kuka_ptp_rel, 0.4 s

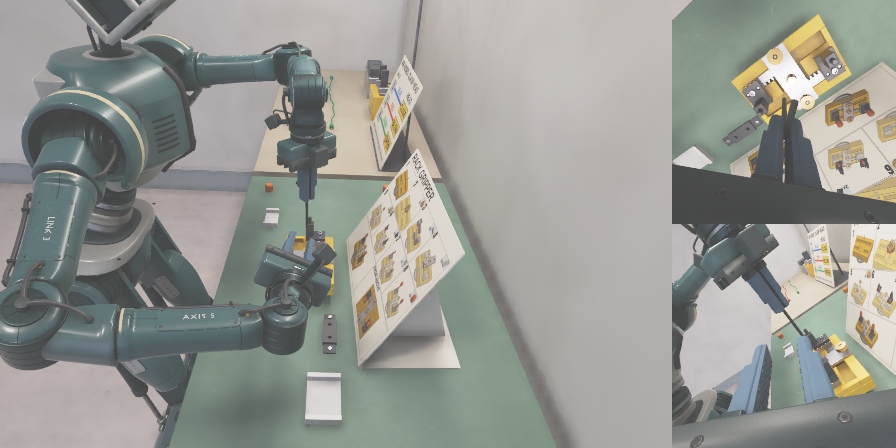R joints 15 71 -24 97 -19 73 -74, 400 -261 234, 6 100 -3, 93 -6 -37, 24. L joints 96 0 -85 84 -85 97 -143, 403 -84 234, 1 2 -100, 75 66 2, 4. Torso joints 421. Base. Camera 435 -957 705, 3 85 -53, 100 -1 5

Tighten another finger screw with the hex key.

R: PTP_REL {A1 -0.03, A2 0.03, A3 0.01, A4 0.07, A5 0.00, A6 -0.06, A7 0.00}
L: PTP_REL {A1 -3.40, A2 -6.42, A3 -3.61, A4 -3.93, A5 -3.17, A6 -4.26, A7 12.24}
L: GRIP(0.1)
